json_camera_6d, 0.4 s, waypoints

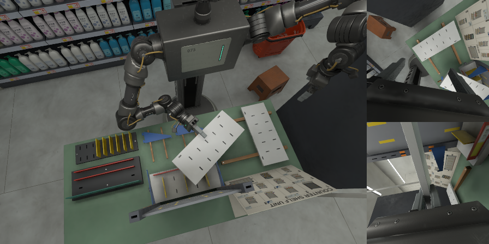R 105 73 949, 71 67 -19, -9 35 93, 13. L 522 -145 782, 1 36 93, -52 80 -30, 110. Base. Camera 1109, -1 -36 -93
{"right": {"position": [0.105, 0.073, 0.949], "rotation": [-0.695, 0.647, -0.314, -0.090, 0.355, 0.931], "gripper": 0.013}, "left": {"position": [0.522, -0.145, 0.782], "rotation": [0.854, 0.484, -0.191, -0.520, 0.798, -0.304], "gripper": 0.110}, "base": [0.000, 0.000, 0.000]}

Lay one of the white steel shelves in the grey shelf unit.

{"right": {"position": [0.015, 0.173, 0.919], "rotation": [-0.954, 0.282, -0.103, 0.006, 0.361, 0.932], "gripper": 0.000}, "left": {"position": [0.522, -0.145, 0.782], "rotation": [0.854, 0.484, -0.192, -0.520, 0.798, -0.304], "gripper": 0.110}, "base": [0.000, 0.000, 0.000]}
